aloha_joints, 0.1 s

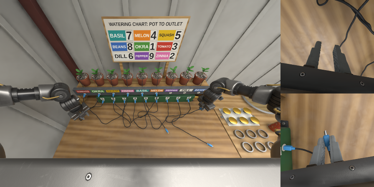R joints 74 54 -105 84 -64 -19 12, 500 -501 108, 7 -22 -97, -95 -32 0, 12. L joints 82 56 -116 111 -62 -21 13, 419 406 132, 7 8 -99, 78 -63 0, 27. Torso joints 912. Base. Head 0 52. Camera 125 0 781, 62 0 -79, 0 -100 0
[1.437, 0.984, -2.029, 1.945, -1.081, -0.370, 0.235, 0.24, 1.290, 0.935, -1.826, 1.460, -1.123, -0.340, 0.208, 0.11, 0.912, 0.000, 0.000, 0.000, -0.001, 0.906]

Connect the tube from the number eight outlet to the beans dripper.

[1.438, 0.984, -2.029, 1.945, -1.082, -0.369, 0.235, 0.24, 1.370, 0.962, -1.878, 1.439, -1.060, -0.225, -0.167, 0.00, 0.911, 0.000, 0.000, -0.001, -0.001, 0.906]
